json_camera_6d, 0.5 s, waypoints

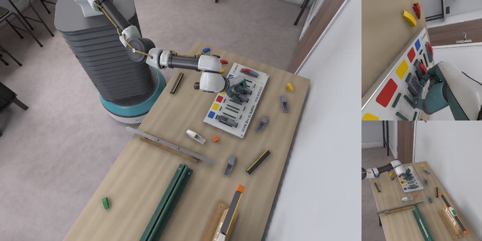R 264 -113 938, 59 59 55, 46 -81 37, 18, tips 15 23 124, 15 70 125, 7 44 68, -10 41 61, -22 40 54. Base. Camera 825, -4 -45 -89
{"arm": {"position": [0.264, -0.113, 0.938], "rotation": [-0.660, -0.036, 0.751, 0.462, -0.807, 0.367], "gripper": 0.018, "thumb": [0.015, 0.023, 0.124], "index": [0.015, 0.070, 0.125], "middle": [0.007, 0.044, 0.068], "ring": [-0.010, 0.041, 0.061], "little": [-0.022, 0.040, 0.054]}, "base": [0.000, 0.000, 0.000]}

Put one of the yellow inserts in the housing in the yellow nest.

{"arm": {"position": [0.252, -0.140, 0.916], "rotation": [-0.588, -0.206, 0.782, 0.572, -0.789, 0.223], "gripper": 0.016, "thumb": [0.015, 0.025, 0.124], "index": [0.014, 0.069, 0.125], "middle": [0.006, 0.044, 0.074], "ring": [-0.010, 0.041, 0.065], "little": [-0.021, 0.039, 0.059]}, "base": [0.000, 0.000, 0.000]}
